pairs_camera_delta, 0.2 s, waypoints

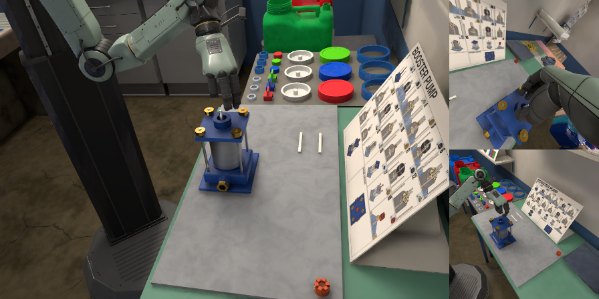R 12 -133 978, 13 78 62, 18 59 -79, 34, tips 19 30 149, 31 83 150, 8 83 150, -13 48 80. Base. Camera 1548, -13 -78 -61

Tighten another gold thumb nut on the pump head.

position x=-30 y=+14 z=-13 rotation rx=-1.1 ry=-6.6 rz=-5.2 grip=-1 thumb thumb_x=+0 thumb_y=+0 thumb_z=+0 index index_x=+0 index_y=+0 index_z=+0 middle middle_x=+0 middle_y=+0 middle_z=+0 ring ring_x=+0 ring_y=+0 ring_z=+0
